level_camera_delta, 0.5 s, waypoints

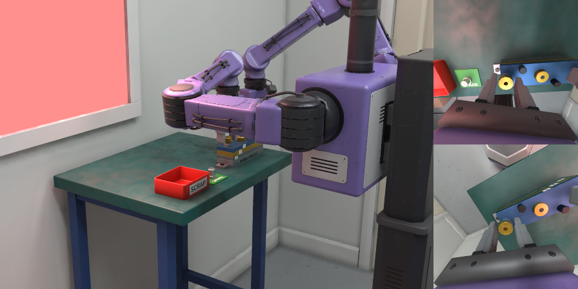R 120 449 1707, 0 100 0, -75 0 -66, 38. L 33 448 1578, 0 100 -1, 75 0 66, 38. Base. Camera 538, 0 29 96, 100 -1 0

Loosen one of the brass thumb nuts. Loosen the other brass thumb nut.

R500499501500556500500 L500501501500557500500 B500500500
